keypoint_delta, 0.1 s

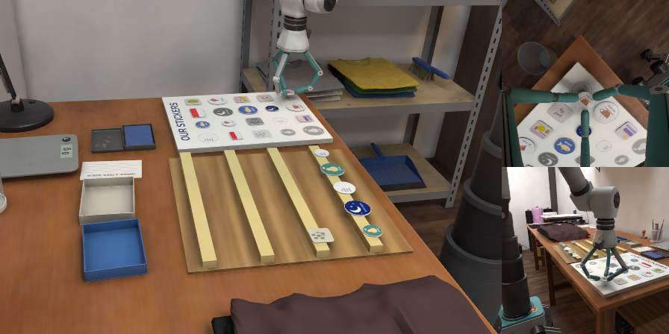R 137 622 1458, 0 100 0, 49 0 -87, 28, tips 0 -19 166, 19 10 167, -18 10 167. Base. Camera 636, 3 50 87, 100 -6 0

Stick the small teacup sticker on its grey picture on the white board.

R500515510507501489492501515t500509496i487493494m512494494 B500500500
